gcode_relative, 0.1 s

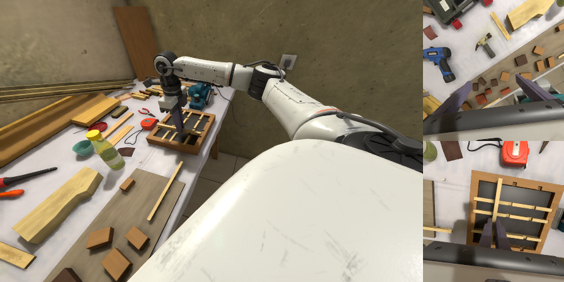R 546 -310 60, -1 0 -100, 44 -90 0, 9. L 330 330 226, 0 0 -100, 0 -100 0, 128. Base. Camera 125 -59 460, 48 -51 -71, -73 -68 0

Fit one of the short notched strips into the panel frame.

T1 G91 G1 X-0.1 Y0.0 Z-2.1 A-0.2 B-0.2 C-0.2 S0.1
